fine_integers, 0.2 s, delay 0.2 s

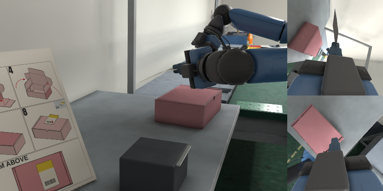R 533 -113 151, 33 50 -80, 83 -55 0, 0. L 468 210 196, 77 -61 -17, 23 1 97, 0. Base. Camera 158 1086 358, 41 -87 -25, -90 -43 2
53333,-11312,15057,-24006,-12884,-8023,0,46782,20998,19649,15359,8937,5511,28,0,0,0

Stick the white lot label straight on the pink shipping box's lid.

53319,-11305,15067,-24001,-12870,-8051,165,46145,11190,16787,15344,8653,5673,0,0,3,0
